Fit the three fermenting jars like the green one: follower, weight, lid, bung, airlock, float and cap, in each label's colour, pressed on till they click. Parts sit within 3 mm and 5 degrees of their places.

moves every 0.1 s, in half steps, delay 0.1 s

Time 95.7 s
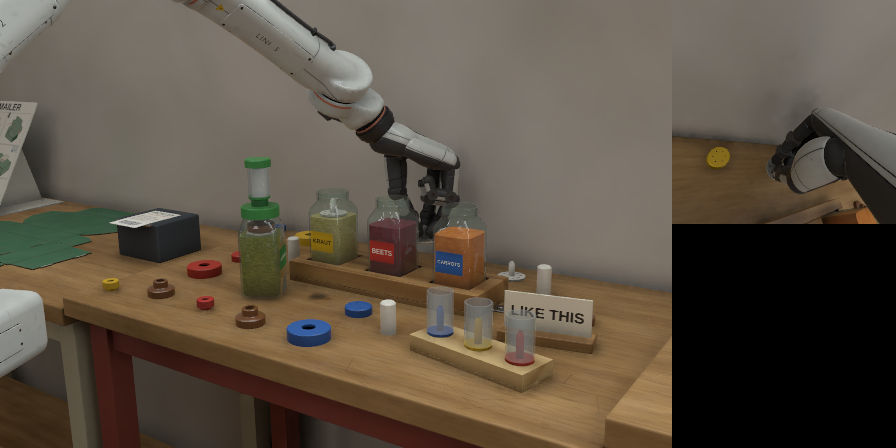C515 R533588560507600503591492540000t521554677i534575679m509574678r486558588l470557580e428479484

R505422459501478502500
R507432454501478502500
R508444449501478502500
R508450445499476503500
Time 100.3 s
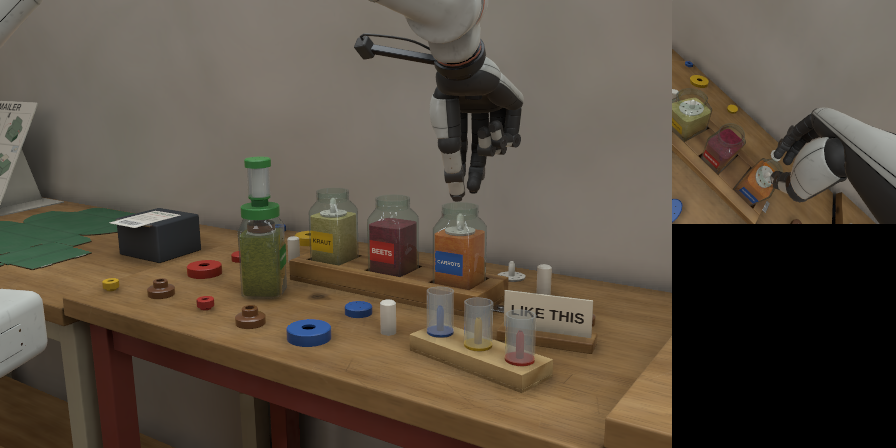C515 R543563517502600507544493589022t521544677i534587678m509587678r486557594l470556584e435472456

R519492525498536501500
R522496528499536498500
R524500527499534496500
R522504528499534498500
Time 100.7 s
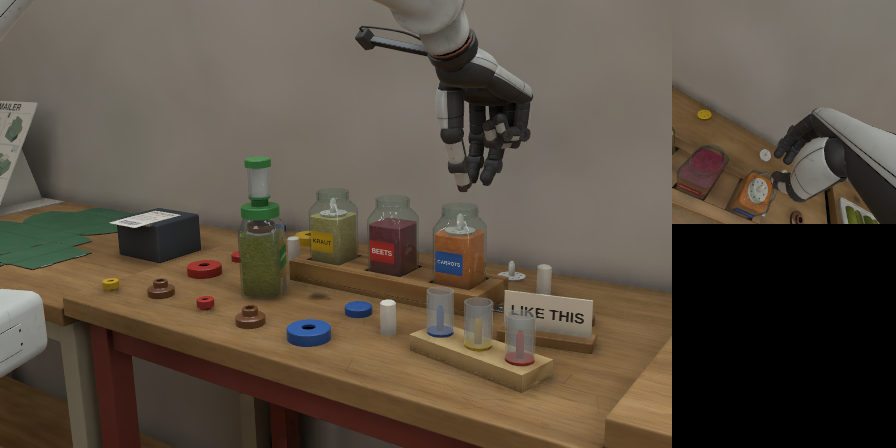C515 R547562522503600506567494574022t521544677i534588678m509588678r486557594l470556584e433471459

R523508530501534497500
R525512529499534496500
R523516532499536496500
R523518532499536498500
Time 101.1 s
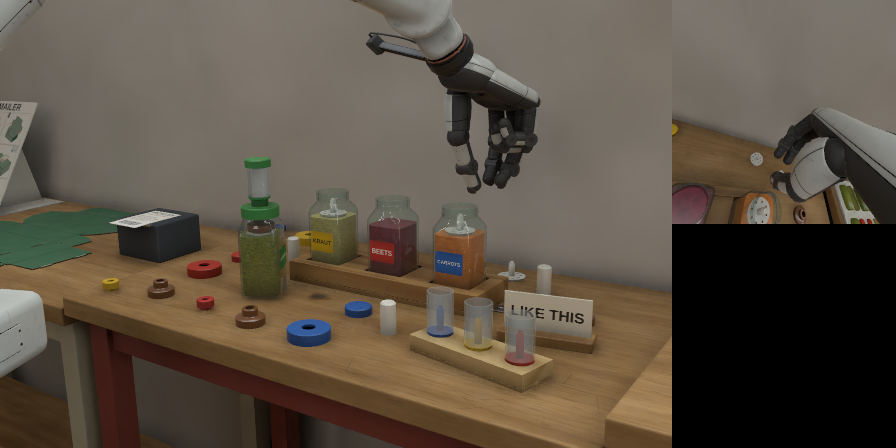C515 R553564529504600504584494555022t521544677i534588678m509588678r486557594l470556584e433473464

R526526533499536498500
R525528531499534496500
R525536529499534496500
R524540527499534496500
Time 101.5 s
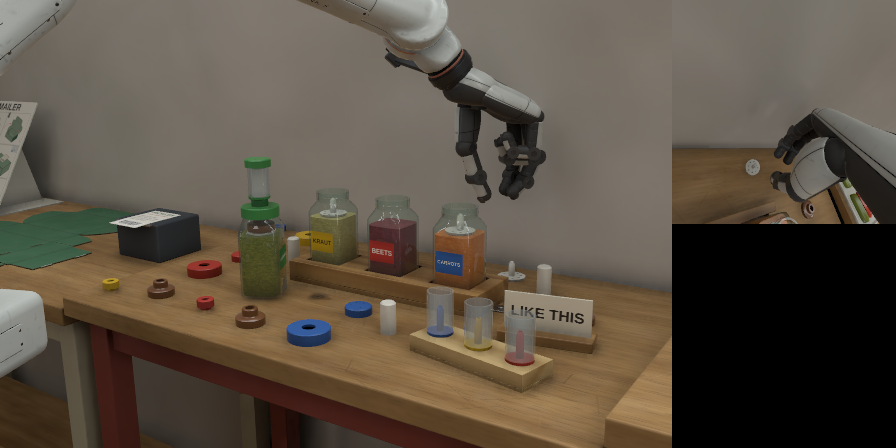C515 R559570535505600503595494530022t521544677i534588678m509588678r486557594l470556584e436479472

R522550528499536496500
R521560526499536496500
R517574521499534498500
R512580514499530498500
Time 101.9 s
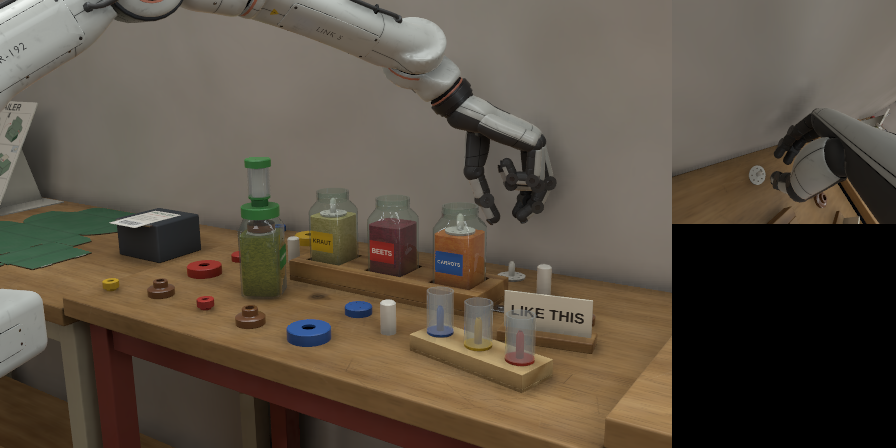C515 R564582541506600501600494504022t521544677i534588678m509588678r486557594l470556584e441491480

R507568508499520498500
R503546503499510498500
R498524501499504498500
hold
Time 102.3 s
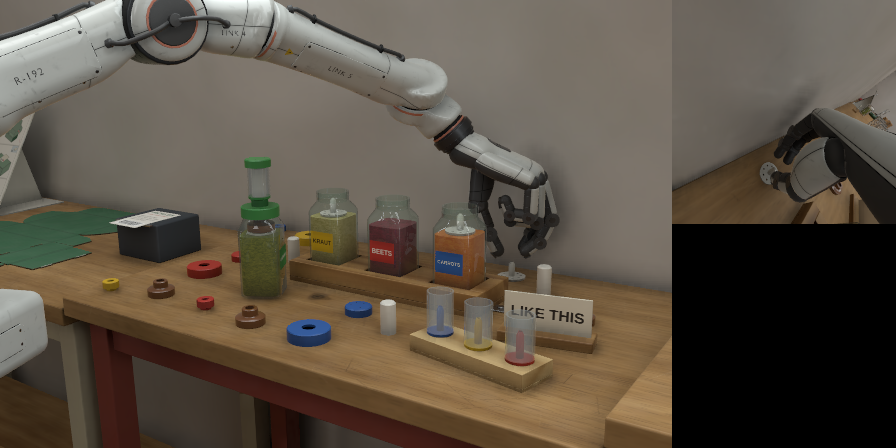C515 R566595543506600500599494491022t521544677i534588678m509588678r486557594l470556584e445503486

R497498499
hold
hold
hold
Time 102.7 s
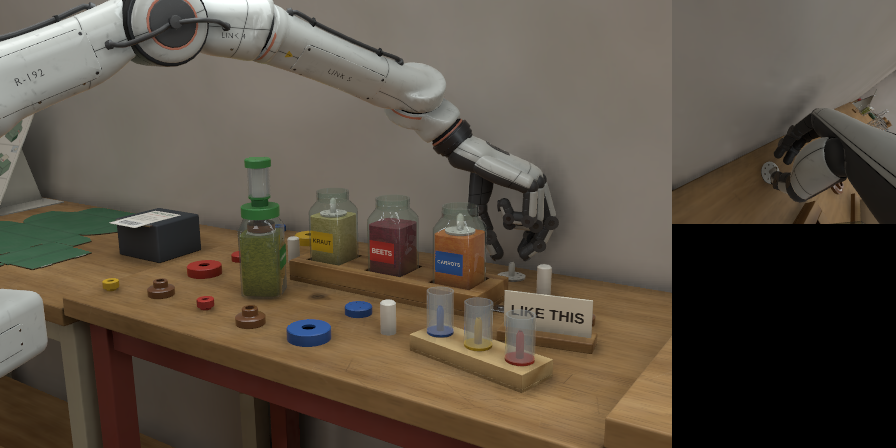C515 R566596543507600500599493491022t521544677i534588678m509588678r486557594l470556584e445504486

R497496497
R499496496
hold
hold
hold
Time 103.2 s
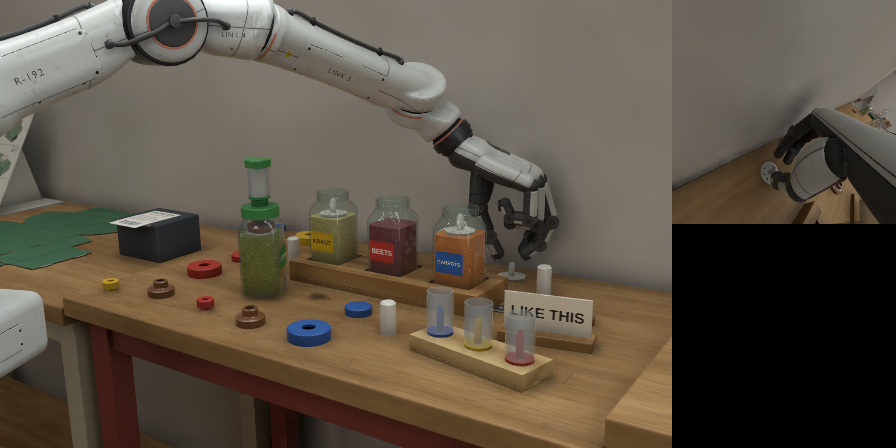C515 R566596543507600500599493491022t521544677i534588678m509588678r486557594l470556584e445504486

hold
R497512499
R497526499
R497528499
R497518499
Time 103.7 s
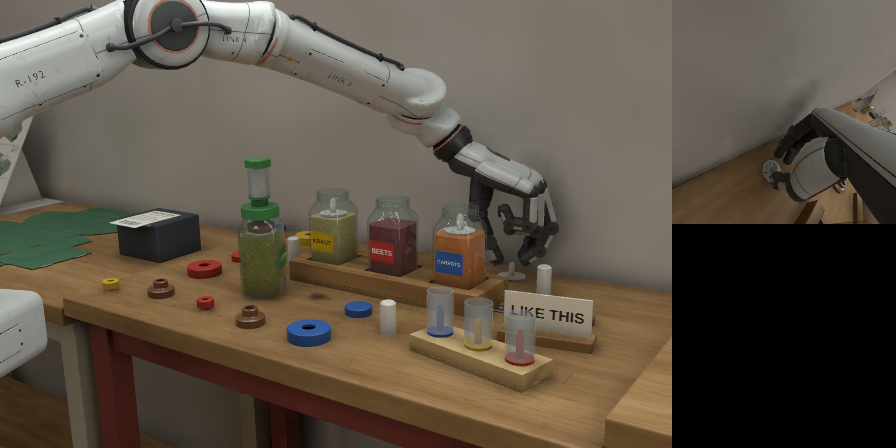C515 R566599542507600499599493491022t521544677i534588678m509588678r486557594l470556584e445505487

R497508499
hold
hold
Rt500503500i500496500m500498500
Rt500505500i500494500m500495500
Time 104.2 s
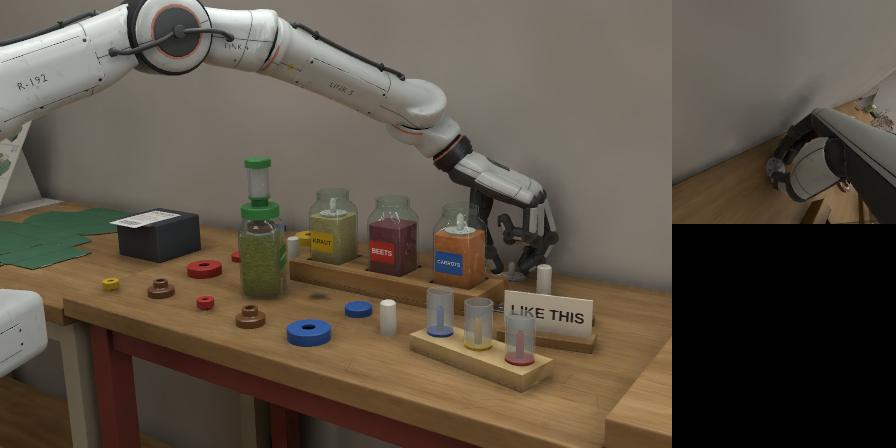C515 R566602543507600500599493491022t521544677i534588678m509588678r486557594l470556584e445507487

Rt500505500i500494500
Rt500505500i500494500m500495500
Rt500505500i500494500m500495500
Rt500505500i500494500m500495500
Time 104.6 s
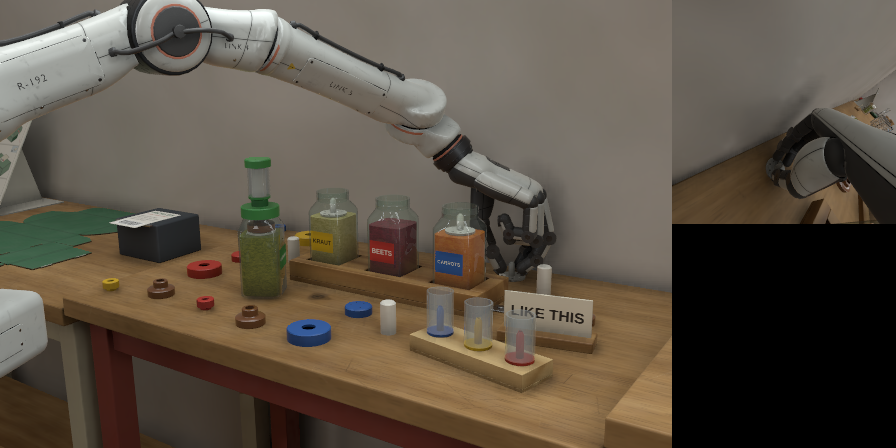C515 R566602543507600500599493491011t521549677i534581678m509583678r486557594l470556584e445507487

Rt500505500i500494499m500495500
Rt500505500m500495500
Rt500501500i500498500m500498500
Rt501503498i499498499r500501498l500500499
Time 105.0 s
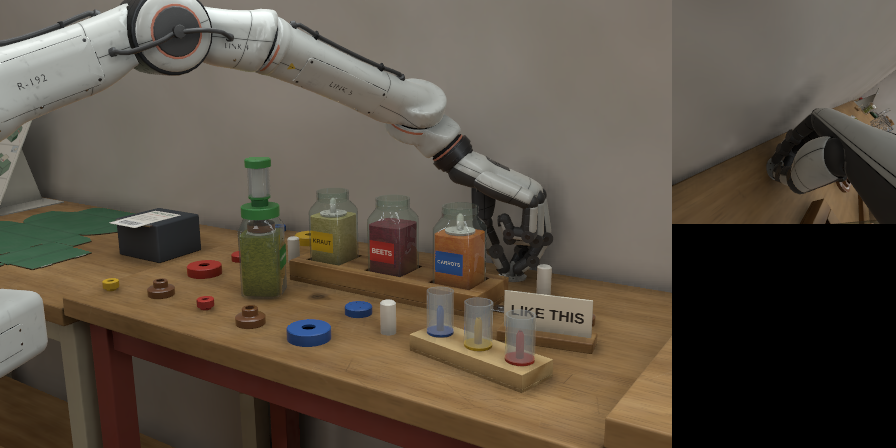C515 R566602543507600500599493491000t521554677i534575678m509577678r486557594l470556584e445507487

R497496499r500500496l501500497
R497490499t501505499i499496499m500498499r500500496
R497478499r500500496l501501497
R495460498500492500500r500501497l500501498
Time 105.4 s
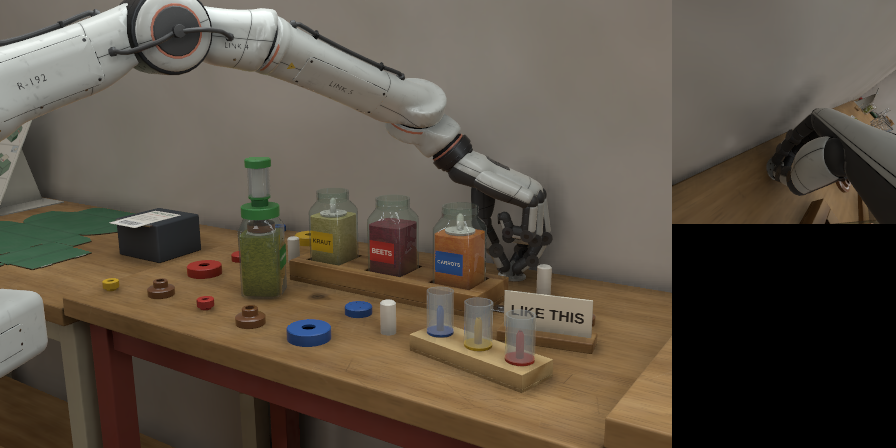C515 R566601543507600500599493491000t521555676i534575678m509576678r486557591l470556582e445506487

R488446496500482500500r500501497
R480436493500472500500
R471436492500466500500
R466438490500466500500
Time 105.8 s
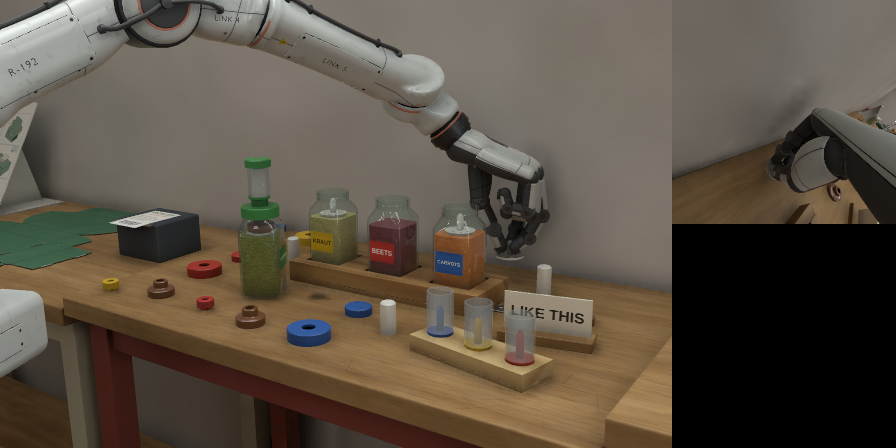C515 R564591542507600500600493504000t521555677i534574678m509576678r486558588l470557580e443496483

R461442488500466500500
R459446489501464502500
R456450487501464502500
R456454487501464502500
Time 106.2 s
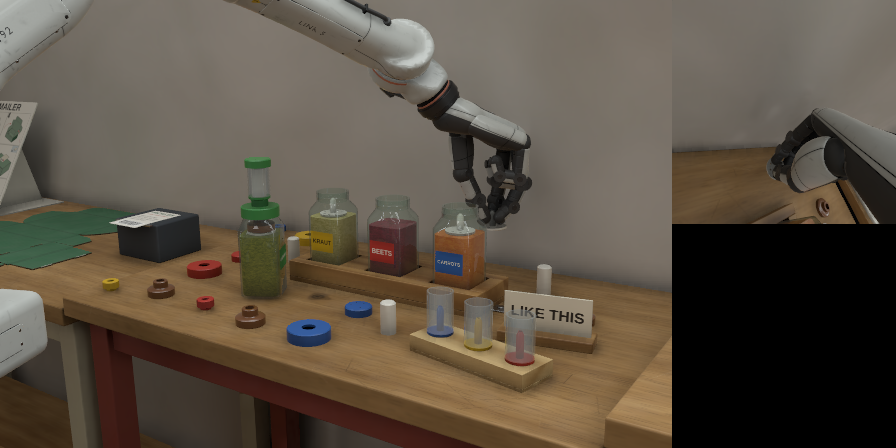C515 R556579541508600502595492530000t521555677i534574678m509576678r486558588l470557580e436482476

R454456488501464502500
R454458488501462502500
R454462488501464502500
R454464488501464504500
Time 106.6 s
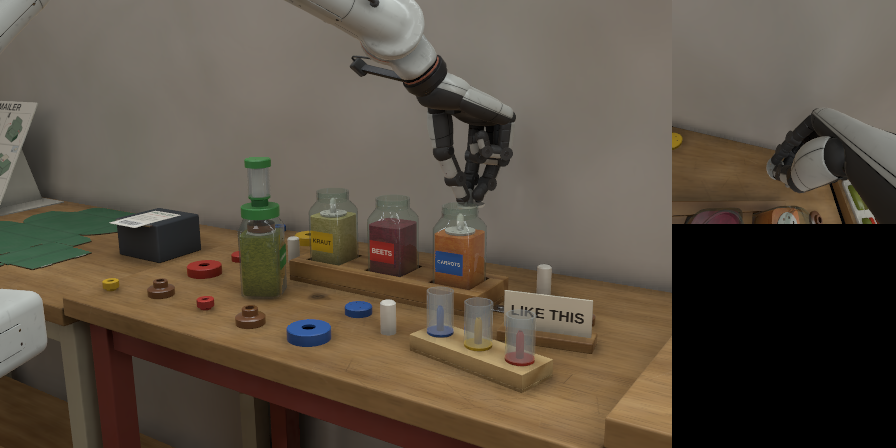C515 R547570538507600503583492555000t521555677i534574678m509576678r486558588l470557580e430472469

R454466488501464504500
R454468488501464504500
R455472490499464503500
R455474490499464503500
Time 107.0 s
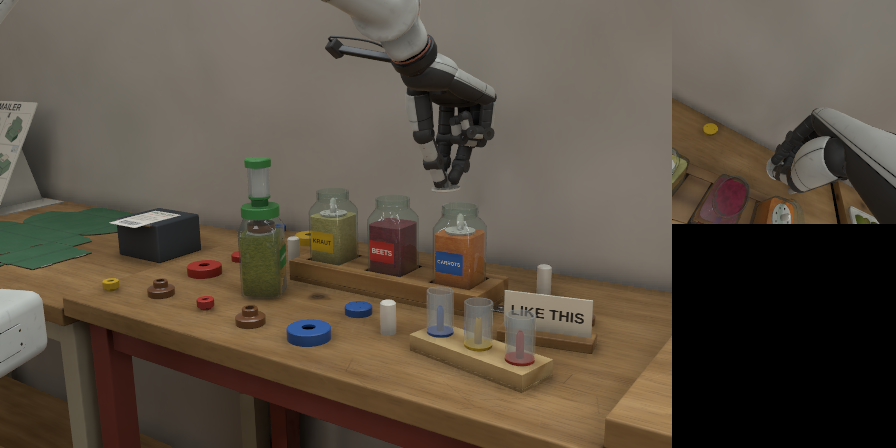C515 R537562536506600505566492575000t521555677i534574678m509576678r486558588l470557580e426467464

R455478490501464504500
R457482489501464504500
R459484489501464502500
R460490490501464502500
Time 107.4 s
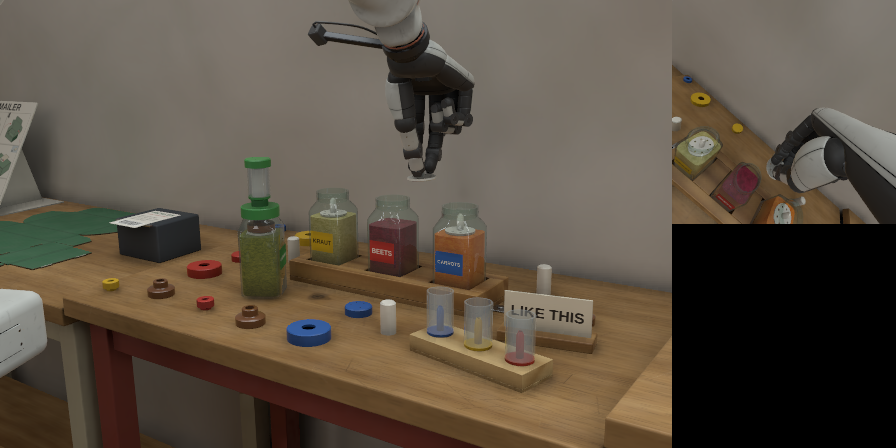C515 R528558534504600506543493590000t521555677i534574678m509576678r486558588l470557580e424464461

R462500492500462504500
R469512493500464504500
R476522494499466503500
R483528496499476503500
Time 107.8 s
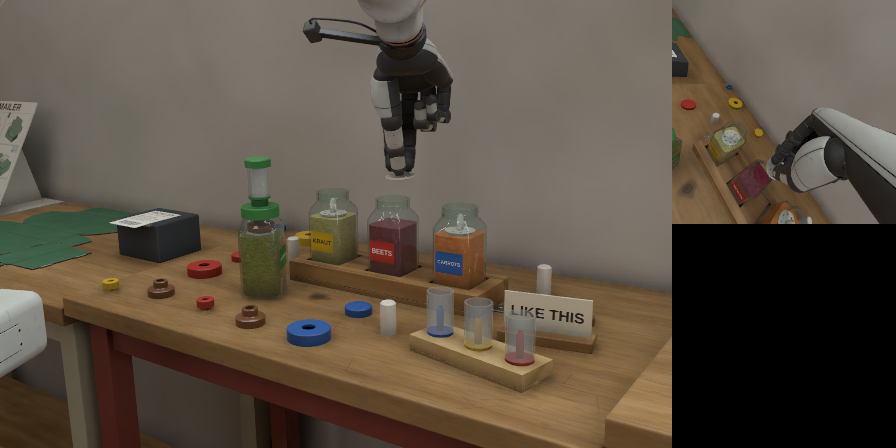C515 R521558533503600507517493598000t521555677i534574678m509576678r486558588l470557580e426465460

R493528499499488503500
R497516499
R496506500501498502500
hold
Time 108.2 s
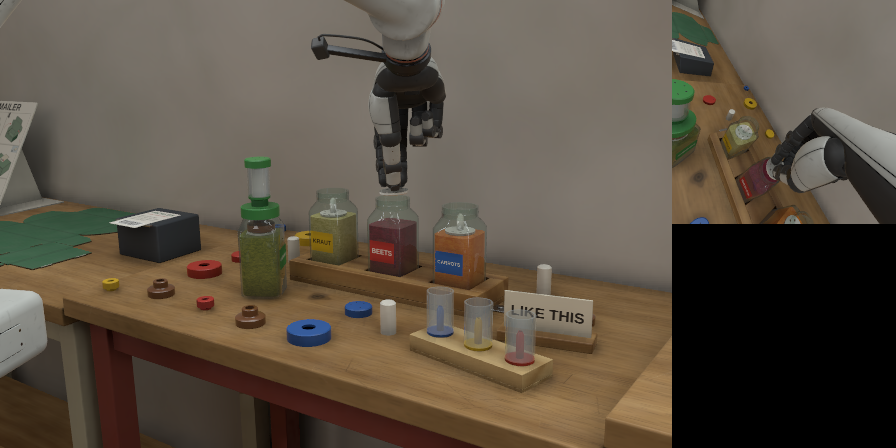C515 R519563533501600507505493600000t521555677i534574678m509576678r486558588l470557580e429468461

hold
R497500499498500501500
R497506499499500503500
R496508500
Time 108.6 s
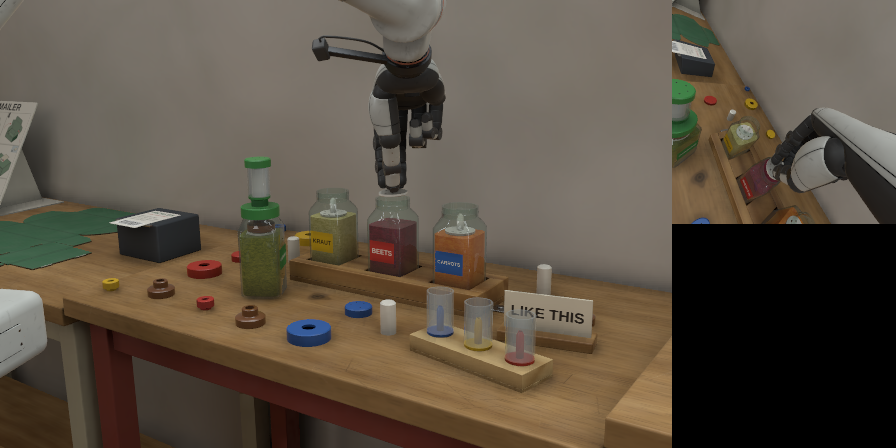C515 R518564532500600507505493600000t521555677i534574678m509576678r486558588l470557580e429468461

R497508499
R497508499
R497508499
hold
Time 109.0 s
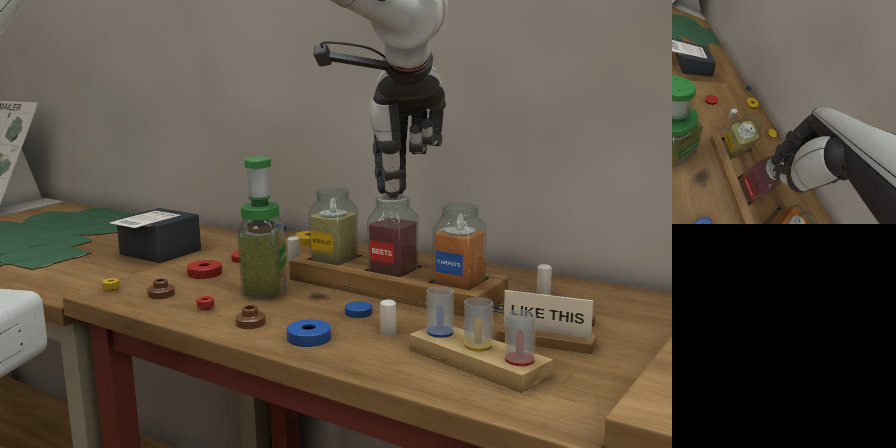C515 R518566533499600507505493600000t521555677i534574678m509576678r486558588l470557580e430469461

hold
hold
Rt500503499i499498499m499499499
Rt500499500i500503500m500503500r500500502l501499502
Rt500495500i501510501m500506500r500500503l500500502
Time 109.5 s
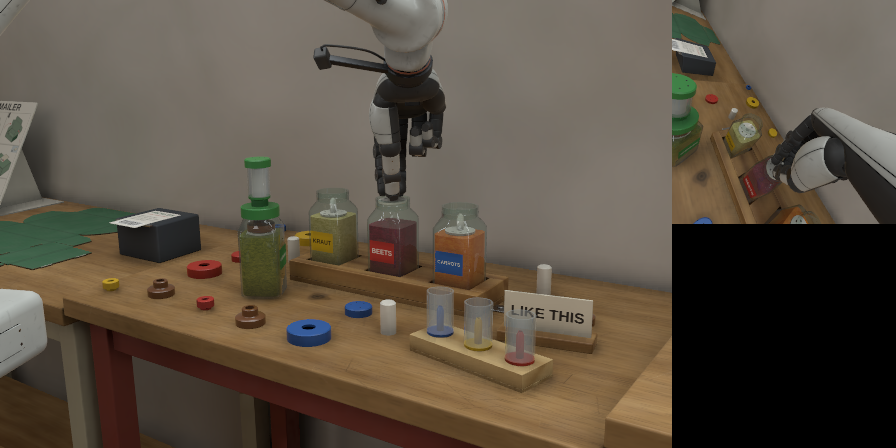C515 R518567533499600507505493600000t521555677i534574678m509576678r486558588l470557580e431469461

Rt500494500i501511501m500507500l500500502
R497498499i500508499m500506500r500500503l500500503
Ri499502499m500503500r500500503
Rm500501500
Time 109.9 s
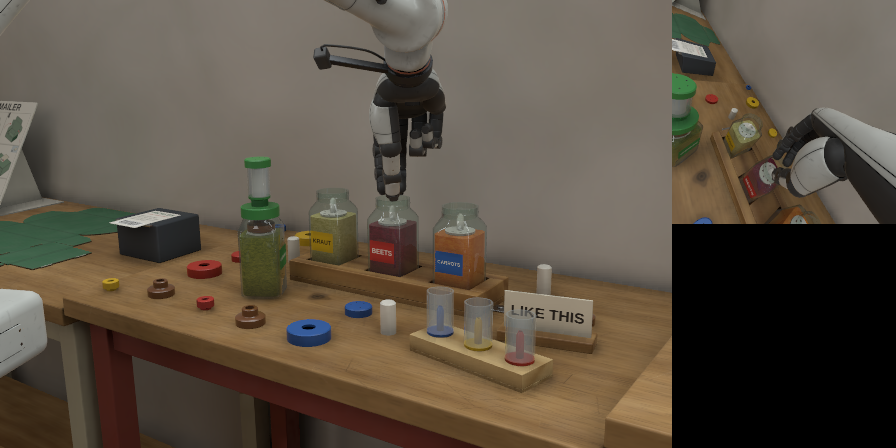C515 R518567533499600507505493600012t521551677i534584678m509584678r486558592l469556583e431469461

Rt501498500r500500502l501499501
R490484497t501492500i500505500m500505500
R478460498499498498500t501488500i500507500m500507500
R454440499499496498500t500491500
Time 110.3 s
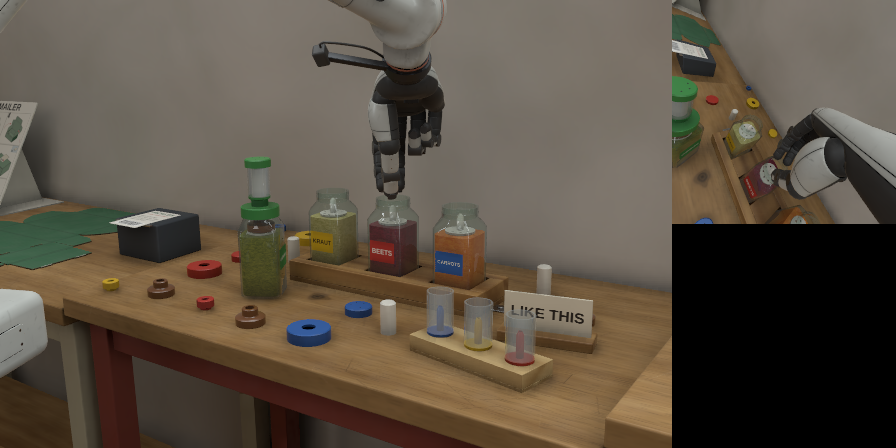C515 R517565532499600507505494600019t522546677i534586678m509587678r486557594l470555585e430469461

R428434499500494500500t500497500
R410444497498492501500t500501500
R402452498498492501500
R396460499499494503500
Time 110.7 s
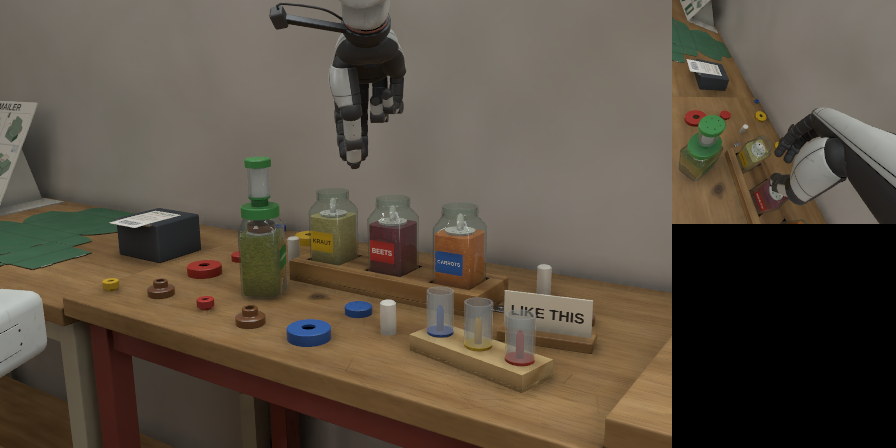C515 R501552532500600506500494600029t522541676i534591678m509591678r486557594l470555585e417460458

R393468498499494503500
R389476497499492503500
R390484499499492503500
R390494499499494503500
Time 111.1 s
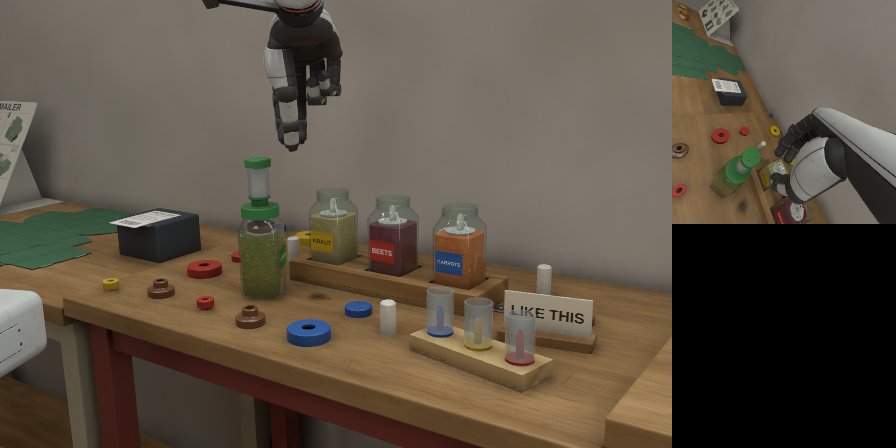C515 R478546532500600506495494600029t522541676i534591678m509591678r486557594l470555585e399451452

R389504497499494503500
R392516498501492502500
R396530499501492502500
R400544499499494503500
